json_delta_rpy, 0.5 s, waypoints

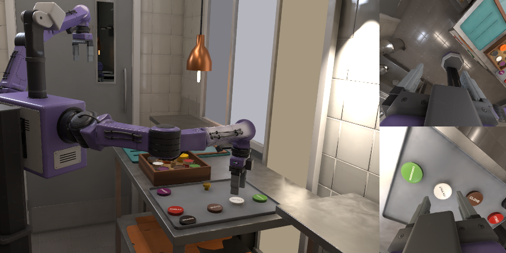R 433 -623 63, -1 0 -100, -99 -17 1, 66. L 498 309 472, 0 0 -100, 0 -100 0, 94. Base. Camera -670 -1158 561, 80 55 -22, 57 -82 4

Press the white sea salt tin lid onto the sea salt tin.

{"right": {"position": {"x": -0.9, "y": 1.7, "z": -30.5}, "rotation": {"roll": 0.4, "pitch": -0.6, "yaw": 0.0}}, "left": {"position": {"x": 0.2, "y": 0.2, "z": -0.2}}, "base": {"forward": 0.1, "left": 0.0, "turn_left": 0.0}}
